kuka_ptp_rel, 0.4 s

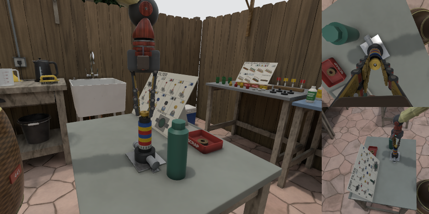R joints 3 13 30 93 0 44 102, 586 -28 182, 0 0 -100, -97 25 0, 27. Torso joints 244. Base. Camera 481 -540 338, 29 92 -27, 96 -29 2

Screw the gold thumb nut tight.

PTP_REL {A1 -0.16, A2 -0.16, A3 0.20, A4 0.00, A5 -0.49, A6 -0.33, A7 48.56}
GRIP(0.0)
